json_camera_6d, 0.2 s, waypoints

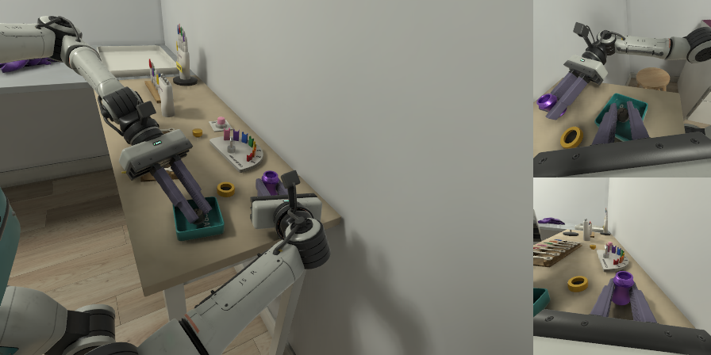R 4 16 693, -23 -33 92, 97 -4 23, 32. L -134 67 580, 58 81 -4, -62 41 -67, 23. Base. Camera 437, 10 -81 -58
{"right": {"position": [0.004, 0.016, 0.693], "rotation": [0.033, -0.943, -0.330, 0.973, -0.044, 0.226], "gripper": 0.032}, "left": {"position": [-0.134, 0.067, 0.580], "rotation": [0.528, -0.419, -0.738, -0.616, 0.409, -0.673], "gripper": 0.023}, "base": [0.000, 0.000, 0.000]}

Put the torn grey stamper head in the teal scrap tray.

{"right": {"position": [0.004, 0.016, 0.693], "rotation": [0.033, -0.944, -0.329, 0.973, -0.044, 0.226], "gripper": 0.000}, "left": {"position": [-0.134, 0.067, 0.581], "rotation": [0.531, -0.419, -0.736, -0.612, 0.411, -0.676], "gripper": 0.020}, "base": [0.000, 0.000, 0.000]}
